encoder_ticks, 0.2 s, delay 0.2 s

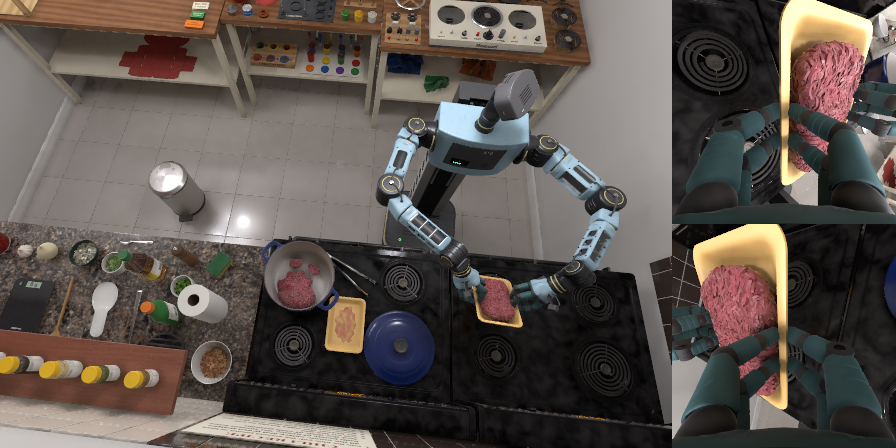R joints 94 19 -89 73 -85 49 -46, 627 56 214, 38 57 -72, 27 -82 -50, 2, tips 19 -10 129, 19 8 130, -19 8 130, -19 -10 130. L joints 95 53 -90 81 -65 56 -77, 626 193 215, 39 -57 -72, -27 -82 51, 2, tips 19 10 130, 19 -8 130, -19 -8 130, -19 10 130. Torso joints 766. Base. Camera 934 -378 1490, -36 -7 -93, -17 99 -1
3122,2269,1031,2883,1085,2610,1525,2,19,-10,129,19,8,130,-19,8,130,-19,-10,130,3129,2651,1023,2974,1309,2685,1173,2,19,10,130,19,-8,130,-19,-8,130,-19,10,130,766,0,0,2048

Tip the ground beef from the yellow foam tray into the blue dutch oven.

3123,2271,1031,2885,1084,2611,1527,0,19,8,120,19,-20,112,-19,-20,112,-19,19,112,3130,2652,1022,2975,1308,2686,1174,0,19,-9,119,19,20,112,-19,20,112,-19,-20,112,766,-5,-16,2034
